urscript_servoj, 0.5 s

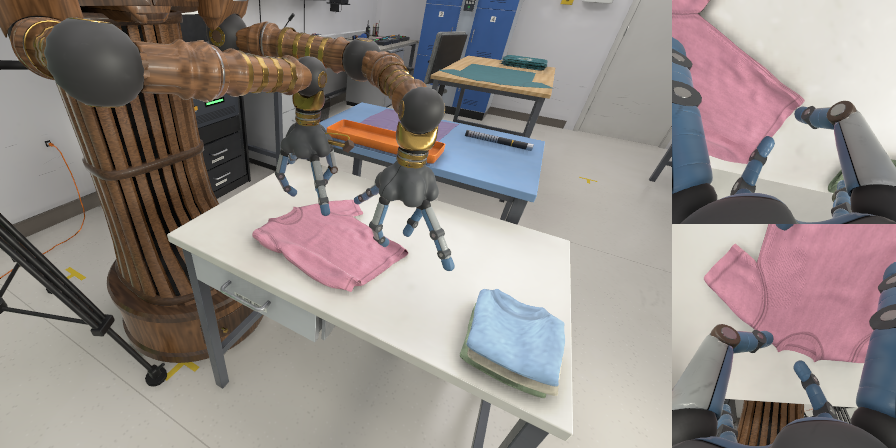R joints 17 96 -97 110 -87 81 35, 548 75 783, 0 0 -100, -54 -84 1, 50, tips 0 -35 179, 146 0 157, 0 35 179, -146 0 158. L joints 18 88 -91 66 88 -88 -61, 831 58 774, 0 0 -100, 33 94 0, 50, tips 0 35 179, 146 0 158, 0 -35 179, -146 0 158. Torso joints 113. Base. Camera 1063 -553 1231, -45 69 -57, 81 58 6
servoj([0.3001, 1.6735, -1.7012, 1.9209, -1.5200, 1.4178, 0.6057]) # right
rq_move(189) # right
set_thumb([0.000, -0.035, 0.179]) # right
set_index([0.146, 0.000, 0.157]) # right
set_middle([0.000, 0.035, 0.179]) # right
set_ring([-0.146, 0.000, 0.158]) # right
servoj([0.3106, 1.5369, -1.5893, 1.1525, 1.5398, -1.5342, -1.0624]) # left
rq_move(190) # left
set_thumb([0.000, 0.035, 0.179]) # left
set_index([0.146, 0.000, 0.158]) # left
set_middle([0.000, -0.035, 0.179]) # left
set_ring([-0.146, 0.000, 0.158]) # left
set_torso([0.113])
set_base([0.000, 0.000, 0.0000])

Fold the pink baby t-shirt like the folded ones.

servoj([0.2569, 1.6457, -1.7268, 1.8685, -1.5488, 1.4039, 0.3711]) # right
set_thumb([0.000, -0.035, 0.178]) # right
set_index([0.146, 0.000, 0.158]) # right
servoj([0.2964, 1.5203, -1.5924, 1.1537, 1.5282, -1.5243, -1.0832]) # left
set_middle([0.000, -0.034, 0.179]) # left
set_ring([-0.146, 0.000, 0.157]) # left
set_base([0.000, 0.000, 0.0003])
